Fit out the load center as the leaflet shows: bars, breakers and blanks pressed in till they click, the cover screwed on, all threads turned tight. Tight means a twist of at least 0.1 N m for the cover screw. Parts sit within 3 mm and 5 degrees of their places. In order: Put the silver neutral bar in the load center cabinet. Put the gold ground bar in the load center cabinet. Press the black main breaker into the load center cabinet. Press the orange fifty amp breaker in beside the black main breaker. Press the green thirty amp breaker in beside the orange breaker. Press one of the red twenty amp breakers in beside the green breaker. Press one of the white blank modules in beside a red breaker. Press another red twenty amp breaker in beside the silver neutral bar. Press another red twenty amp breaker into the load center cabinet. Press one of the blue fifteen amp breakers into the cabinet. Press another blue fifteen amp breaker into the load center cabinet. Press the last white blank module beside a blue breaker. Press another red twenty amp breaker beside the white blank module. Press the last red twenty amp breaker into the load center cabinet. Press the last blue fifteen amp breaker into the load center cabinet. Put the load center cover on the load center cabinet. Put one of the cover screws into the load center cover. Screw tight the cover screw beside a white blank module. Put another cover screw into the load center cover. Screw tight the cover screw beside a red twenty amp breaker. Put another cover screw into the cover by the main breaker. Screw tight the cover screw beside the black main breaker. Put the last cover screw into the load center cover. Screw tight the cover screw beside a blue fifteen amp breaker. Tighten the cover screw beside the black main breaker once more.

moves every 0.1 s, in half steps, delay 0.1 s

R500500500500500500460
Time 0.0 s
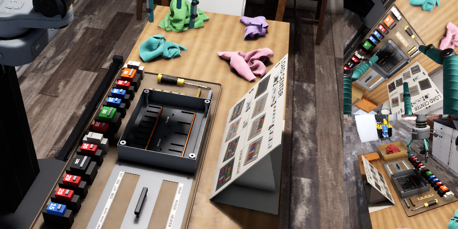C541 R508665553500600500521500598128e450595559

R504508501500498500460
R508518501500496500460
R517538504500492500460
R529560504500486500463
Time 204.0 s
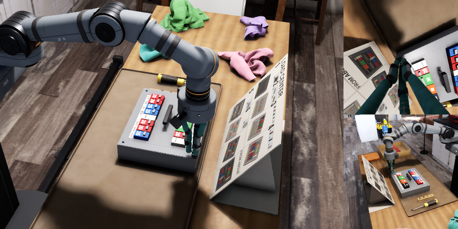C541 R524726474500600500400500493009e470636489

hold
hold
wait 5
R498502502
R498504502498500502500
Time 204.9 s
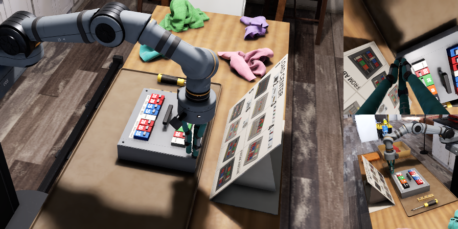C541 R524726474500600500400500493009e470636489

R500506500
R500508500500500500500
R500508498
R500508498
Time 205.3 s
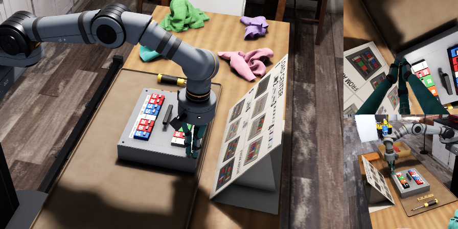C541 R524728474500600500400499493009e470637490

R500508500
R500506500
R500500500
hold
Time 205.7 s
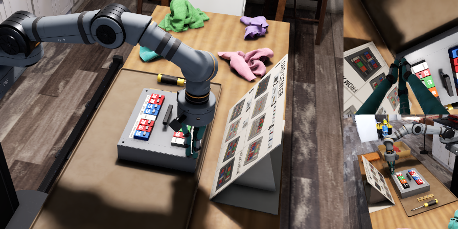C541 R524729474500600500400500493009e470638489

hold
hold
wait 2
R500502500500516500500
R500504500500536500500
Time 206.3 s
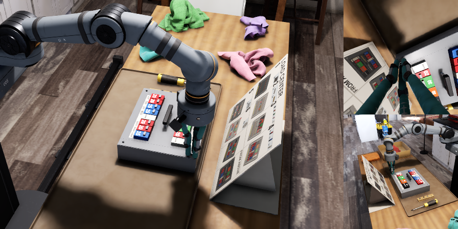C541 R524729474500600500400500494009e470637489

R500504500500568500500
R500504500500598500500
R500504500500610500500
R500504500500614500500
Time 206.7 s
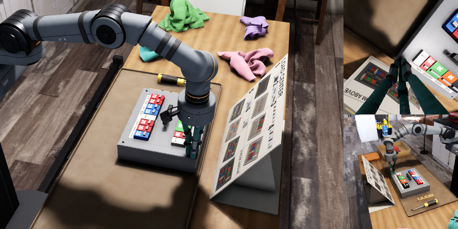C541 R524729474500600500413500549009e470638490

R500504500500614500500
R500504500500612500500
R500506500500612500500e498520512
R500506500500614500500
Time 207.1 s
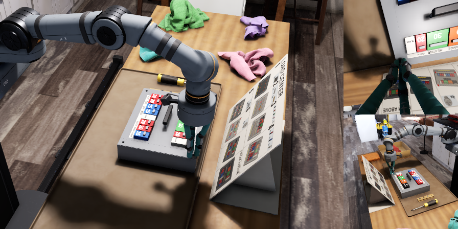C541 R524729474500600500479500598009e470640492

R500506500500614500500
R500506500500614500500
R500506500500612500500
R500506500500612500500e497526509
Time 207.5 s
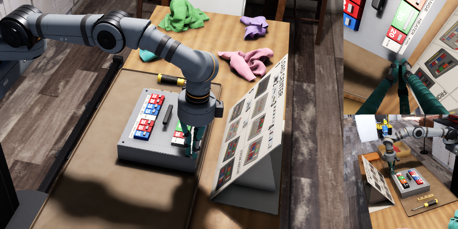C541 R524729474499600500560500580009e470644494

R500506500500614500500
R500506500500614500500
R500506500498612500500
R500506500498614500500
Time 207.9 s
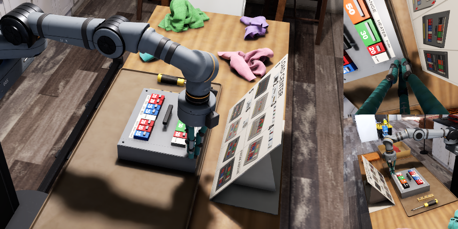C541 R524729474499600500600501499009e470649495

R500506500500614500500
R500506500500614500500e497530505
R500506500500614500500
R500506500500614500500
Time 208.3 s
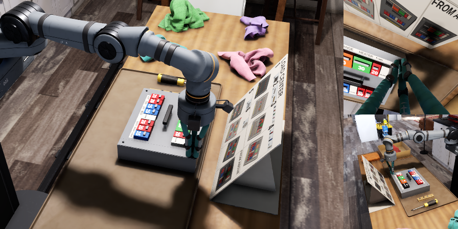C541 R524729474499600500573500431009e470653495

R500506500500614500500
R500506500498612500500
R500506500498614500500
R500506500500606500500
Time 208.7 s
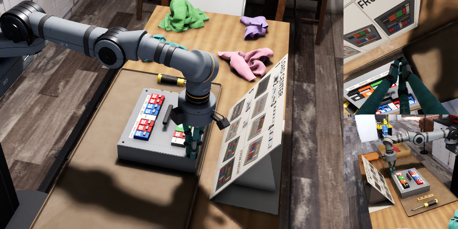C541 R524729474499600500497500400009e470657495

R500506500500566500500
R500506500500524500500
hold
hold
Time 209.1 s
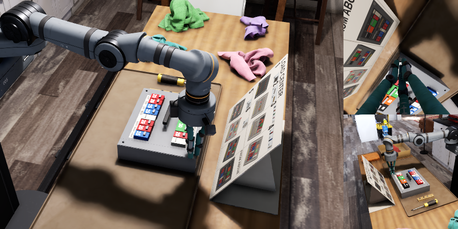C541 R524729474500600500457500410009e470659495

R502500500
hold
hold
hold
R500502500500450500510e499478504
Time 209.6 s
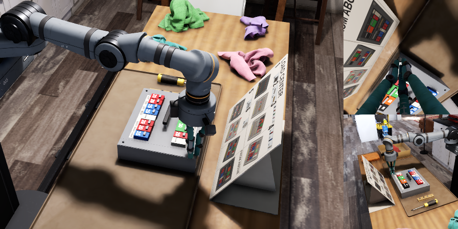C541 R524729474499600500457500409009e470659495

R500504500500400500506
R500504500500382500500
R500502500500380500500
R498500500500380500500
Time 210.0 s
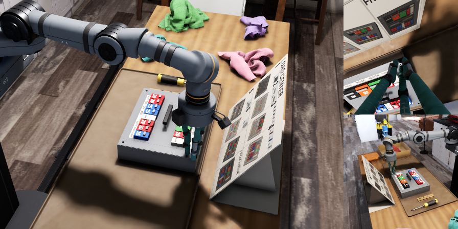C541 R524729474500600500536500407016e470653496

R498500502500380500500
R500500500500380500500
R502500500500380502500
R500500498500382502500
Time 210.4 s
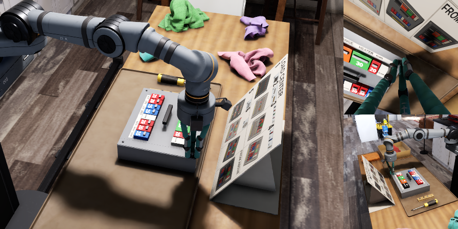C541 R524729474500600500592500460016e470648496

R500498500502380500500e499482494
R500498500502382500500
R500498500500382500500
R502500500500380500500
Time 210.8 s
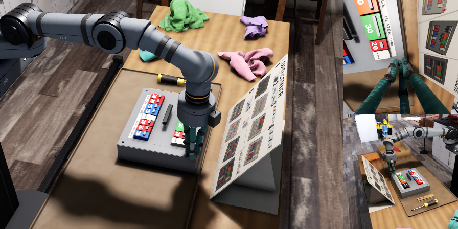C541 R524729474500600500583501556016e470643494

R500500500500382500500
R500500500500382500500
R500500500500380502500
R500500500500382502500
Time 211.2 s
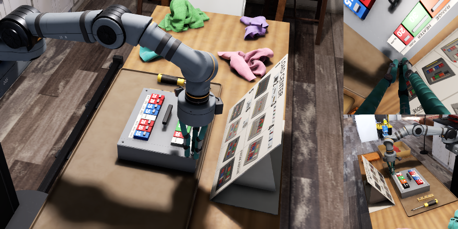C541 R524729474500600499507501600016e470639492

R500500500502382500500
R500500500502380500500
R500500500500380500500
R500500500500380502500
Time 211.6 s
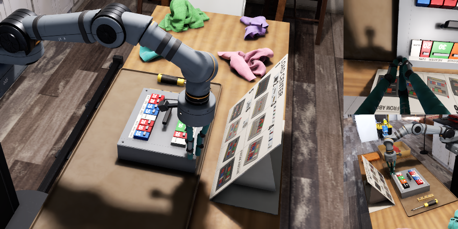C541 R524729474500600500435500576016e470637490

R500500500500382502500
R500500500500382500500
R500500500500382500500
R500500500500382500500
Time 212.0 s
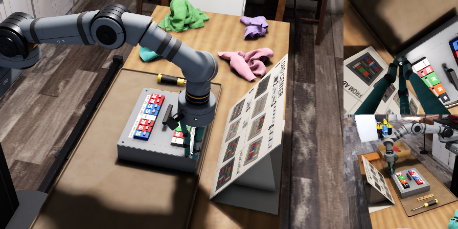C541 R524729474500600499401500485016e470637487

R500500500500390502500
R500500500500430502500
hold
hold
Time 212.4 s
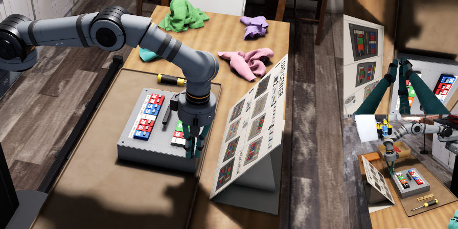C541 R524729474499600499422499437016e470637486

hold
R500500500500500500492
hold
hold
hold
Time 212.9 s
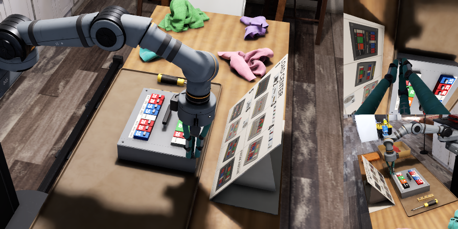C541 R524729474499600499422499437010e470637486

hold
hold
R502500500500528498497
R502500500500574498497
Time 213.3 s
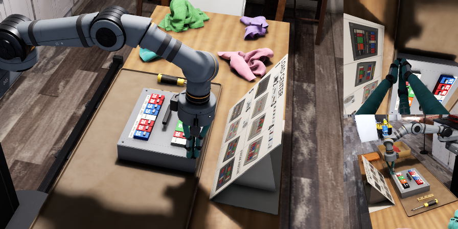C541 R524729474499600499422499437010e470637486

R502500500500608500497e502502512
R502500500500618500500
R502500500500620498500
R502500500500620498500
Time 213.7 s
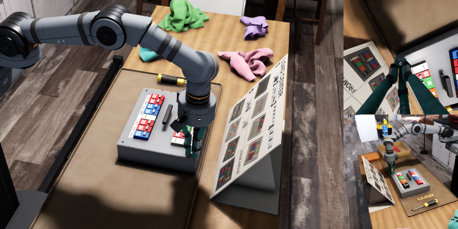C541 R524729474499600500400499502009e470637488

R500500500500618500500
R500500500500618500500
R500500500500620498500
R500500500500620498500e500510514
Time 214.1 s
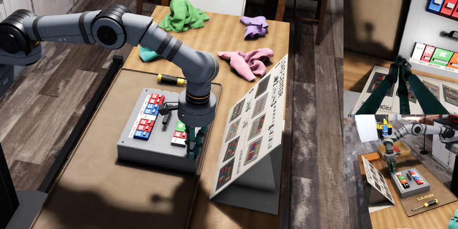C541 R524729474499600500448500586009e470638490

R500500500500620500500
R500500500500618500500
R500500500500620500500
R500500500500620500500
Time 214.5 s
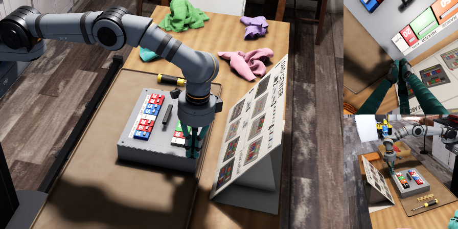C541 R524729474499600500524500597009e470641492

R500500500498620498500
R500500500498618498500
R500500500500618500500e497526509
R500500500500618500500
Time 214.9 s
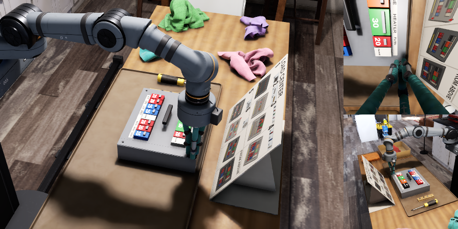C541 R524729474500600500595500531009e470645494

R500500500500618500500
R500500500500620498500
R500500500498620500500
R500500500498620500500
